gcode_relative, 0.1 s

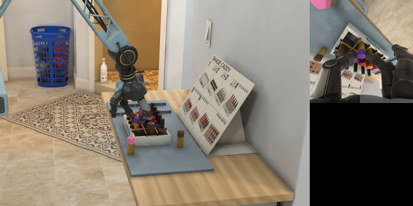R 624 -139 99, 28 21 -94, -50 87 4, 19, tips 0 -22 175, 30 94 176, 0 20 177, -30 95 176. Camera 105 -1649 738, 34 88 -34, 94 -35 4

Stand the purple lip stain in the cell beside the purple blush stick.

G91 G1 X0.5 Y0.5 Z-4.0 A0.0 B0.0 C0.0 S4.2
